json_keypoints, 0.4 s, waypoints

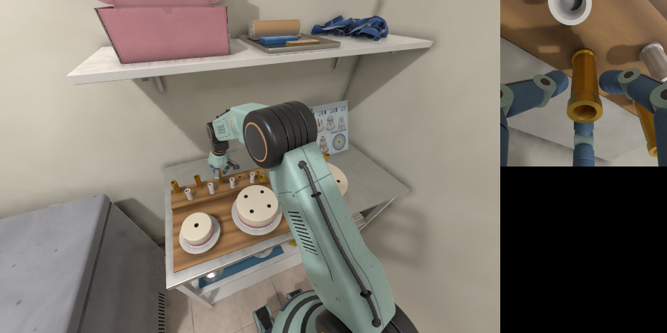R 599 128 101, 13 10 -99, -12 99 8, 30, tips 0 -23 146, 20 12 146, -20 12 146. Base. Head -21 45. Camera 48 181 683, 66 -25 -71, -36 -93 0
{"arm": {"points": [583.3, 116.1, 219.8, 601.7, 103.0, 99.3, 595.7, 152.7, 103.5], "thumb": [0.0, -22.9, 146.3], "index": [19.9, 11.7, 146.5], "middle": [-20.1, 11.8, 146.4]}, "base": [0.0, 0.0, 0.000], "head": [-0.363, 0.787]}

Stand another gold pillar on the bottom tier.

{"arm": {"points": [583.7, 116.0, 217.4, 601.6, 109.3, 97.5, 597.2, 146.3, 100.5], "thumb": [0.0, -16.5, 146.3], "index": [13.8, 7.5, 146.5], "middle": [-14.0, 7.7, 146.5]}, "base": [0.0, -0.1, 0.000]}
